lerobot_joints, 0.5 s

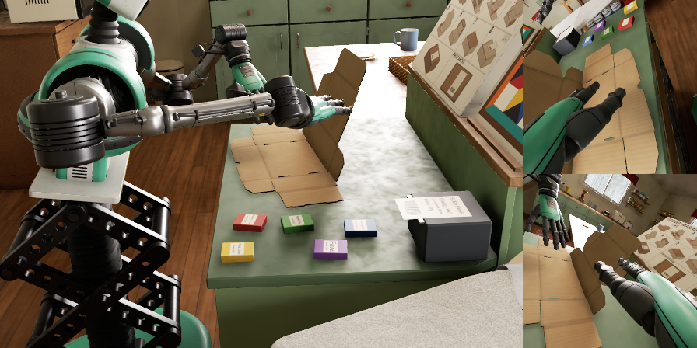R joints 30 100 -17 112 151 -50 -55, 462 -267 148, 8 40 -91, 54 75 38, 47, tips 69 88 87, 34 143 97, 6 157 98, -23 148 94, -49 123 83. L joints 41 44 -18 134 78 -96 -10, 385 120 72, -1 3 -100, -35 94 4, 49, tips 69 -87 86, 34 -146 93, 5 -156 97, -23 -148 93, -49 -124 82. Torso joints 182. Base. Camera 271 -1309 567, 9 90 -42, 99 -12 -5
{"right_j1.pos": 29.7, "right_j2.pos": 100.4, "right_j3.pos": -17.1, "right_j4.pos": 112.3, "right_j5.pos": 151.4, "right_j6.pos": -49.8, "right_j7.pos": -54.9, "right_grip.pos": 49, "right_thumb_x.pos": 68.7, "right_thumb_y.pos": 88.2, "right_thumb_z.pos": 86.6, "right_index_x.pos": 34.0, "right_index_y.pos": 143.5, "right_index_z.pos": 96.6, "right_middle_x.pos": 5.5, "right_middle_y.pos": 156.9, "right_middle_z.pos": 97.9, "right_ring_x.pos": -22.5, "right_ring_y.pos": 147.8, "right_ring_z.pos": 93.8, "right_little_x.pos": -49.3, "right_little_y.pos": 123.2, "right_little_z.pos": 82.8, "left_j1.pos": 41.1, "left_j2.pos": 43.5, "left_j3.pos": -18.0, "left_j4.pos": 134.2, "left_j5.pos": 77.6, "left_j6.pos": -95.7, "left_j7.pos": -9.9, "left_grip.pos": 51, "left_thumb_x.pos": 69.1, "left_thumb_y.pos": -87.5, "left_thumb_z.pos": 86.4, "left_index_x.pos": 34.1, "left_index_y.pos": -146.3, "left_index_z.pos": 93.0, "left_middle_x.pos": 5.4, "left_middle_y.pos": -156.4, "left_middle_z.pos": 97.4, "left_ring_x.pos": -23.3, "left_ring_y.pos": -147.9, "left_ring_z.pos": 93.4, "left_little_x.pos": -49.5, "left_little_y.pos": -123.9, "left_little_z.pos": 81.8, "t1.pos": 182.4, "forward.pos": 0.0, "left.pos": 0.0, "turn_left.pos": 0.0}

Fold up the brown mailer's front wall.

{"right_j1.pos": 27.0, "right_j2.pos": 98.6, "right_j3.pos": -13.6, "right_j4.pos": 111.8, "right_j5.pos": 148.7, "right_j6.pos": -50.3, "right_j7.pos": -52.7, "right_grip.pos": 49, "right_thumb_x.pos": 68.9, "right_thumb_y.pos": 88.1, "right_thumb_z.pos": 86.2, "right_index_x.pos": 34.5, "right_index_y.pos": 146.0, "right_index_z.pos": 92.4, "right_middle_x.pos": 5.5, "right_middle_y.pos": 157.7, "right_middle_z.pos": 97.2, "right_ring_x.pos": -22.5, "right_ring_y.pos": 147.9, "right_ring_z.pos": 93.7, "right_little_x.pos": -49.5, "right_little_y.pos": 124.0, "right_little_z.pos": 81.5, "left_j1.pos": 40.8, "left_j2.pos": 43.6, "left_j3.pos": -17.8, "left_j4.pos": 133.3, "left_j5.pos": 77.7, "left_j6.pos": -95.4, "left_j7.pos": -10.7, "left_grip.pos": 51, "left_thumb_x.pos": 69.3, "left_thumb_y.pos": -87.5, "left_thumb_z.pos": 86.7, "left_index_x.pos": 34.1, "left_index_y.pos": -146.4, "left_index_z.pos": 92.5, "left_middle_x.pos": 5.3, "left_middle_y.pos": -156.5, "left_middle_z.pos": 97.2, "left_ring_x.pos": -23.5, "left_ring_y.pos": -148.7, "left_ring_z.pos": 93.0, "left_little_x.pos": -49.8, "left_little_y.pos": -123.5, "left_little_z.pos": 82.2, "t1.pos": 182.4, "forward.pos": -53.4, "left.pos": -36.3, "turn_left.pos": -0.1}
